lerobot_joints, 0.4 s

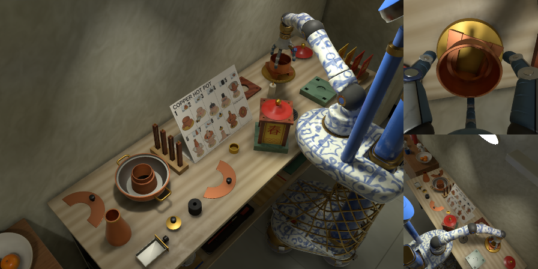R joints 18 61 -23 60 23 63 -86, 593 -297 96, 1 0 -100, 70 72 0, 133, tips 0 -77 146, 64 35 147, -63 37 147. Torso joints 569. Base. Camera -307 1252 1339, 48 -48 -73, -71 -70 0
{"j1.pos": 18.1, "j2.pos": 60.9, "j3.pos": -22.9, "j4.pos": 59.9, "j5.pos": 22.5, "j6.pos": 62.6, "j7.pos": -86.3, "grip.pos": 93, "thumb_x.pos": 0.0, "thumb_y.pos": -76.8, "thumb_z.pos": 146.4, "index_x.pos": 63.7, "index_y.pos": 35.2, "index_z.pos": 146.7, "middle_x.pos": -63.3, "middle_y.pos": 36.8, "middle_z.pos": 146.9, "t1.pos": 568.9, "forward.pos": 0.0, "left.pos": 0.0, "turn_left.pos": 0.0}

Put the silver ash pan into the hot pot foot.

{"j1.pos": 17.4, "j2.pos": 54.8, "j3.pos": -23.5, "j4.pos": 59.7, "j5.pos": 20.5, "j6.pos": 68.5, "j7.pos": -85.5, "grip.pos": 94, "thumb_x.pos": 0.0, "thumb_y.pos": -75.7, "thumb_z.pos": 146.4, "index_x.pos": 64.7, "index_y.pos": 37.2, "index_z.pos": 146.7, "middle_x.pos": -64.7, "middle_y.pos": 37.9, "middle_z.pos": 146.8, "t1.pos": 569.0, "forward.pos": 0.0, "left.pos": 0.0, "turn_left.pos": 0.0}
